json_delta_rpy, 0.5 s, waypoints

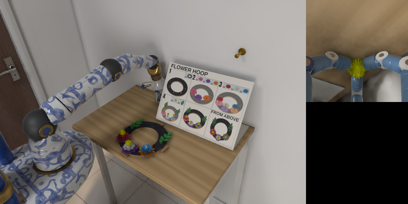R 740 -3 7, 17 -10 -98, 97 18 15, 21, tips 0 -18 132, 16 9 132, -16 9 132. Base. Camera -163 -756 777, 61 57 -56, 64 -77 -8

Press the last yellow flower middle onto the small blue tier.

{"arm": {"position": {"x": -21.6, "y": 2.8, "z": 56.3}, "grip": 0.04, "thumb": {"thumb_x": 0.0, "thumb_y": 14.1, "thumb_z": -10.1}, "index": {"index_x": -19.0, "index_y": -11.0, "index_z": -15.5}, "middle": {"middle_x": 19.0, "middle_y": -10.9, "middle_z": -15.5}}, "base": {"forward": 0.1, "left": 0.0, "turn_left": 0.0}}
